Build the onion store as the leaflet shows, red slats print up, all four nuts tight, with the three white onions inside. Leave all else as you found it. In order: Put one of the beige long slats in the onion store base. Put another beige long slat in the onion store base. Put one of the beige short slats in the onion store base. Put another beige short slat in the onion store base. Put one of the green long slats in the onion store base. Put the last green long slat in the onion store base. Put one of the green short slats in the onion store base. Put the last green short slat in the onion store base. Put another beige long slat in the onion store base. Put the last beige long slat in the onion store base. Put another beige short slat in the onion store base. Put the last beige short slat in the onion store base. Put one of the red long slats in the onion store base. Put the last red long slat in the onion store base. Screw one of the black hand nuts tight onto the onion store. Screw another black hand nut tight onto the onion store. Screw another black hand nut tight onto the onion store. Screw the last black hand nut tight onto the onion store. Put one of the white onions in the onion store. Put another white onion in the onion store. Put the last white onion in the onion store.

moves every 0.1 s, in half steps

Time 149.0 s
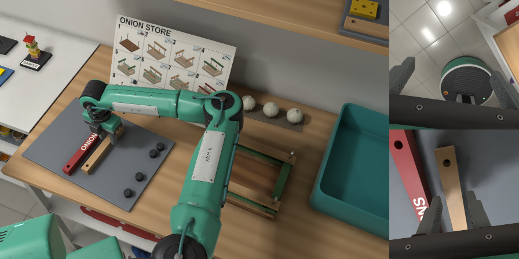C554 R435754423500600501589500454036e523687397 L324714379500600500591500542110e294671292

R501512498e493500501
hold
hold
hold
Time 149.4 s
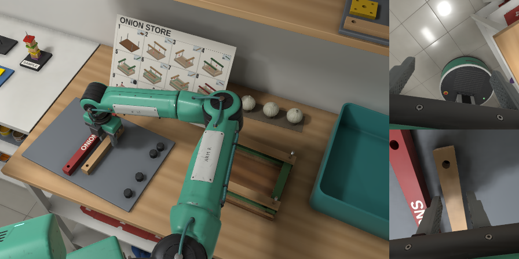C554 R435756423500600500589500454036e522686397 L324714379500600500591500542110e294671292

R501498498500500500464
hold
hold
hold
R501494498
